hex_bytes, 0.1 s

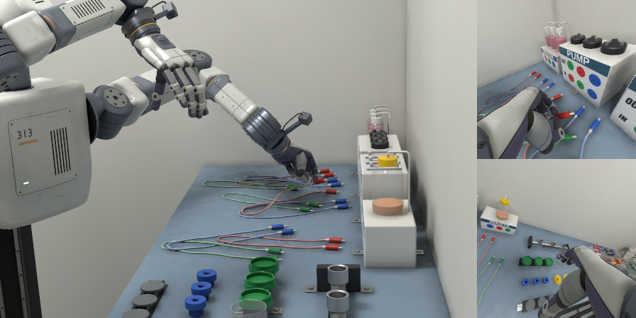R -125 269 1451, 0 100 0, 78 0 -63, 96, tips 15 -12 123, 21 106 124, 4 106 125, -13 107 122, -28 104 102. L 162 567 1897, 40 90 -15, -35 0 -94, 0, tips 18 -36 106, 19 -58 107, 6 -44 71, -10 -41 63, -21 -40 57. Base. Camera 614, -1 25 97, 100 5 0

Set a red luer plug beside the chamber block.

8008008008008008000008008008008008008008008008008008008008008008007B66DF7ED8178027CAFA97F482C8027F27CB801800800800800800800800800800800800800
